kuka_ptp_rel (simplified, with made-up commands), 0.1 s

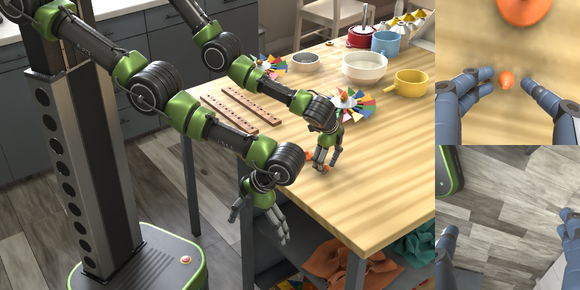R joints -4 54 21 3 -116 5, 660 -172 930, 0 0 -100, 100 0 0, 126, tips 0 -75 146, 12 74 147, -12 74 147. L joints 1 34 40 -38 -65 -97, 665 290 818, -2 -6 -100, 34 94 -6, 34, tips 0 26 145, 12 -25 146, -12 -25 146. Torso joints 722. Base. Camera 1101 -972 1810, -46 68 -56, 85 53 -6

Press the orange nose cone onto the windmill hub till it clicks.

R: PTP_REL {A1 0.00, A2 -0.05, A3 0.10, A4 0.00, A5 -0.05, A6 0.00}
L: GRIP(26.6)
L: SET_thumb({thumb_x 0.0, thumb_y -2.1, thumb_z 0.0})
L: SET_index({index_x 0.0, index_y 2.1, index_z 0.0})
L: SET_middle({middle_x 0.0, middle_y 2.1, middle_z 0.0})
